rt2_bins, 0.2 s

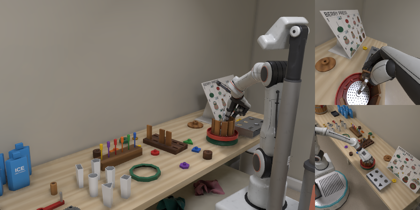R 550 -363 129, 36 2 -93, 12 -99 2, 7, tips 21 51 177, 34 79 179, 9 79 179, -14 61 80, -31 60 72. Base. Camera -536 1112 734, 73 -62 -29, -64 -77 2

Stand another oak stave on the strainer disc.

0 128 128 129 128 128 128 238 128 126 128 128 129 128 128 129 128 128 128 128 128 128 128 128 128 128
